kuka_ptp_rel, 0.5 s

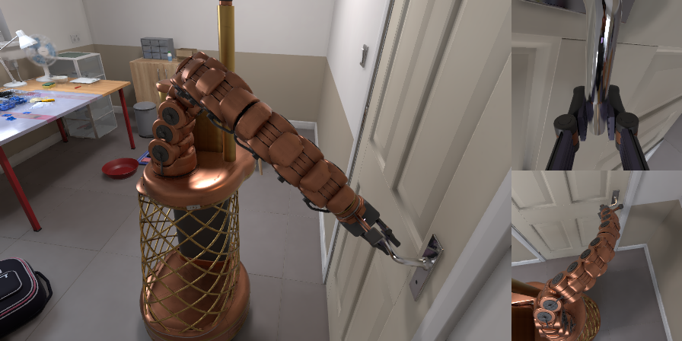R joints -82 13 27 17 6 10 4, 394 657 981, -2 76 -65, 34 -61 -72, 15. Torso joints 579. Camera 899 419 1447, -85 -12 -52, -15 99 3

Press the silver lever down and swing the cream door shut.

PTP_REL {A1 -2.81, A2 1.91, A3 1.31, A4 -4.89, A5 9.94, A6 8.62, A7 8.02}
GRIP(0.8)
